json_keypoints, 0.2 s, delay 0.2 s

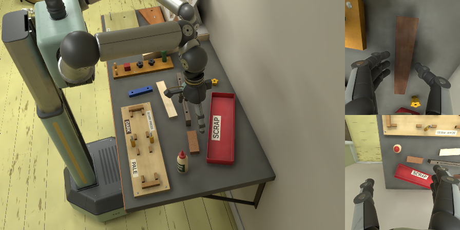R 417 -512 308, 0 0 -100, 0 100 0, 126, tips 0 -75 145, 23 74 147, 0 74 147, -23 74 147. L 610 38 36, 0 0 -100, 100 2 0, 53, tips 0 36 145, 23 -35 147, 0 -35 147, -23 -35 147. Base. Camera 164 -1179 1132, 17 63 -76, 95 -31 -5
{"right": {"points": [417.5, -512.4, 428.2, 417.3, -585.2, 308.0, 417.2, -439.1, 308.3], "thumb": [0.0, -75.3, 145.1], "index": [23.0, 73.6, 146.7], "middle": [0.0, 73.6, 146.7], "ring": [-23.0, 73.6, 146.8]}, "left": {"points": [610.3, 37.7, 156.0, 646.5, 38.9, 35.9, 573.2, 37.6, 36.2], "thumb": [0.0, 35.7, 144.9], "index": [23.0, -35.4, 146.6], "middle": [0.0, -35.4, 146.6], "ring": [-23.0, -35.4, 146.6]}, "base": [0.0, 0.0, 0.000]}

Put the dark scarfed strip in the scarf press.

{"right": {"points": [417.0, -512.3, 428.2, 417.0, -585.2, 308.2, 416.9, -439.1, 308.3]}, "left": {"points": [609.7, 37.4, 138.3, 645.3, 38.6, 18.2, 573.6, 37.3, 18.4], "thumb": [0.0, 35.1, 145.1], "index": [23.0, -34.2, 146.6], "middle": [0.0, -34.2, 146.6], "ring": [-23.0, -34.2, 146.6]}}
